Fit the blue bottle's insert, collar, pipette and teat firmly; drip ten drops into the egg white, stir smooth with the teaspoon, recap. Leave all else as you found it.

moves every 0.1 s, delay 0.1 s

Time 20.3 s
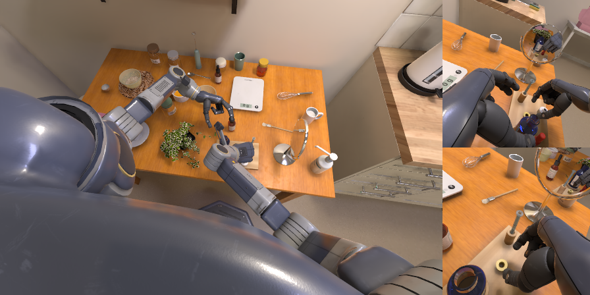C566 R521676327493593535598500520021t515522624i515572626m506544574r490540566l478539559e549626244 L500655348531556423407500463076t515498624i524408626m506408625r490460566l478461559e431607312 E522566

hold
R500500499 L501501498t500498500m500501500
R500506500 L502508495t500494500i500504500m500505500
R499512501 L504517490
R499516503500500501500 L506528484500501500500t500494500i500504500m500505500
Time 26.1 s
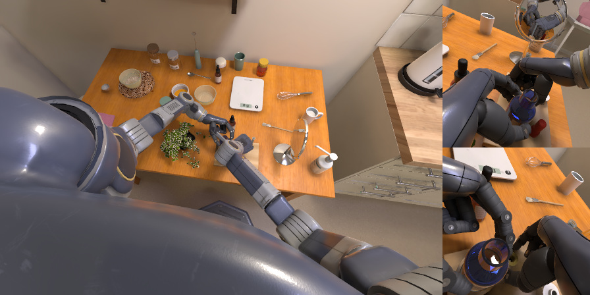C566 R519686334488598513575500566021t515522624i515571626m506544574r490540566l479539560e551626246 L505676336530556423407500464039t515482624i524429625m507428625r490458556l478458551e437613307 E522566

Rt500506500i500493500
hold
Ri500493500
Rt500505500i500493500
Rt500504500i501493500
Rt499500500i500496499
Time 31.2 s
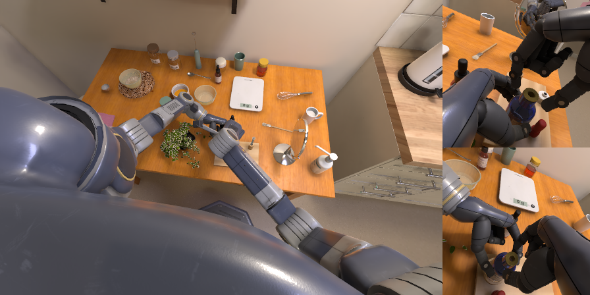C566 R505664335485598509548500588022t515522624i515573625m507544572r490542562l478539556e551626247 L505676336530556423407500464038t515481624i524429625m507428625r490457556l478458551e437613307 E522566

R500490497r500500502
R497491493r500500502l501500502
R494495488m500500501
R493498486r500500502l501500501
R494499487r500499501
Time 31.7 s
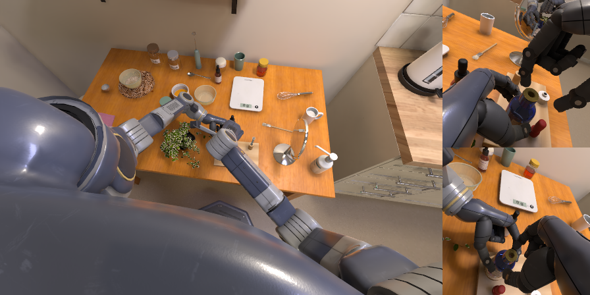C566 R503660332485598509548500588022t515522624i515573625m507544574r490541565l479540559e551626246 L505676336530556423407500464038t515481624i524429625m507428625r490457556l478458551e437613307 E522566

R497499492r500499501
R499500497
R500503499
R500505499
R501505498
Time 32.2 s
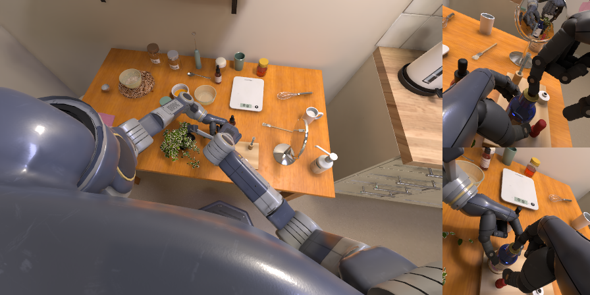C566 R502661330485598509548500588022t515522624i515573625m507544574r490540566l479539559e551626245 L505676336530556423407500464038t515481624i524429625m507428625r490457556l478458551e437613307 E522566

R501505498
R501506499
R501508498
R501509498i499501500
R500511498
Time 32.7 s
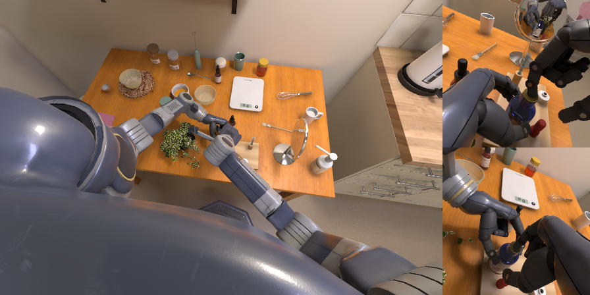C566 R502663330485598510548498588020t515522624i515570625m507544574r490540566l479539559e551627245 L504677337530556423407500464038t515481624i524429625m507428625r490457556l478458551e437613307 E522566

Ri499503501
hold
Ri500505502
Ri500506502
R501508497t500496500i500511501
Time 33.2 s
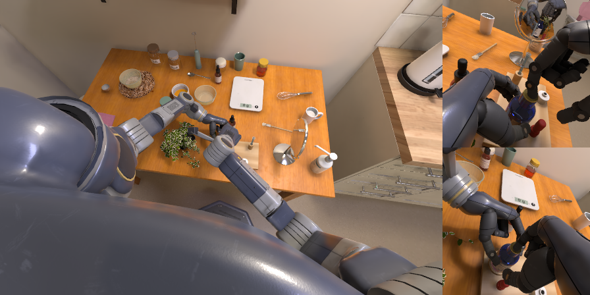C566 R502663331485598511548497588020t515522624i515569625m507544574r490540566l479539559e551627245 L504676337530556423407500464038t515481624i523429625m507428625r490457556l478458551e437613308 E522566

R501502497i500512501
R501493497497499500500i500513501
R504483498498495500500i499511501
R508477496500490499500i499508500
R513482492500483498500i500498500
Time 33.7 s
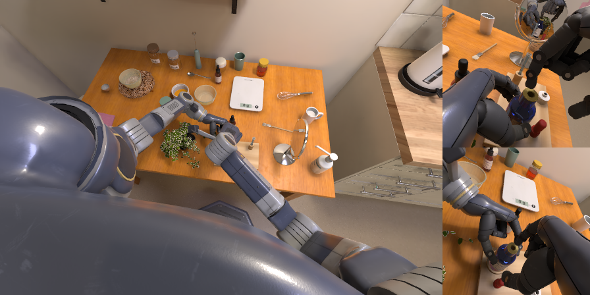C566 R503658329485599508543499590030t515518624i515582626m507544574r490540566l479539559e551627244 L505676336530556423407500464038t516481624i524429625m507428625r490457556l478458551e437613307 E522566

R516490490500477497500i500494499
R519497489500474496500
R520501489501472496500i500496500
R520508489501470496500
R520515488501470495500 Lt502471492l500500499
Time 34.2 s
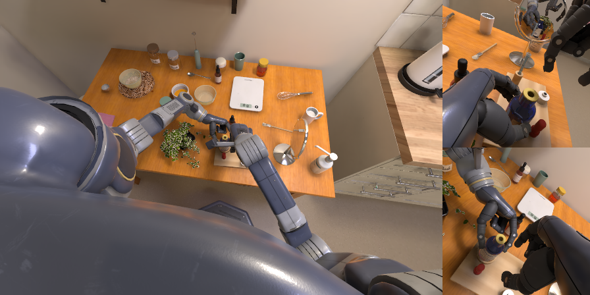C566 R512656324489599502498497600028t515517624i515577625m507544574r490540566l479539559e556629232 L504676336530556423407500464038t516481624i524429625m507428625r490457556l478458551e437613307 E522566

R520523487501471495500
R520530487501471495500
R519532489501473496500
R516530490500476496500
R512523492500481497500
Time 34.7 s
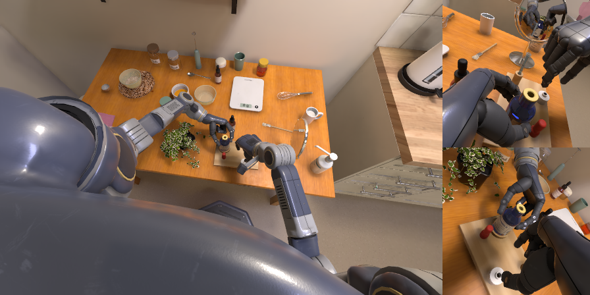C566 R524672317498600499443499582027t515517624i515576626m507544574r490540566l479539559e555629222 L504676336530556423407500464038t516481624i524429625m507428625r490457556l478458551e437613307 E522566

R509515494501487498500
hold
R501502498
hold
hold
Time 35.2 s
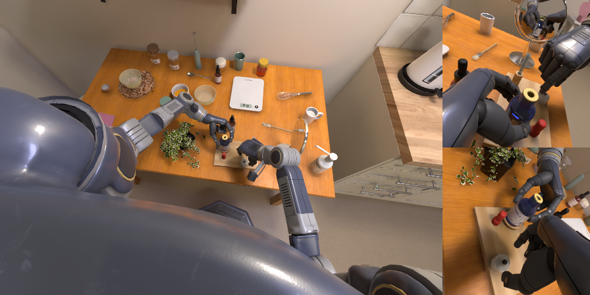C566 R526676316500600500434500575027t515517624i515576626m507544574r490540566l479539559e555629222 L504676336530556423407500464038t516481624i524429625m507428625r490457556l478458551e437613307 E522566

R500505499500499500500
R500512499
R500517499
R500518499
R500516499500500499500
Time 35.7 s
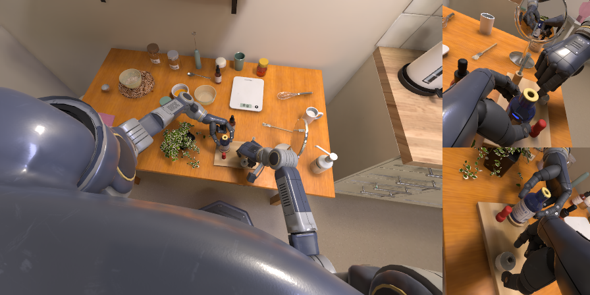C566 R526682316500600500433500575027t515517624i515576626m507544574r490540566l479539559e555629222 L504676336530556423407500464038t516481624i524429625m507428625r490457556l478458550e437613307 E522566

R501512499
R501506499
Lt501471492
R500500499
hold
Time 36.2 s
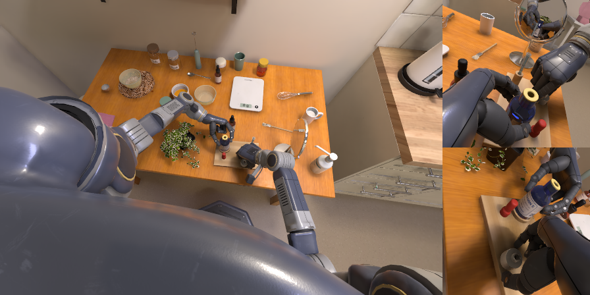C566 R526687316501600500434501575027t515517624i515576626m507544574r490540566l479539559e555629223 L504676336530556423407500464038t515481624i524429625m507428625r490457556l478458551e437613307 E522566

Rt500503500i500495500
Rt500504500i500494500
Rt500504500i500494500
Rt500504500i500494499
Rt500504500i500494499
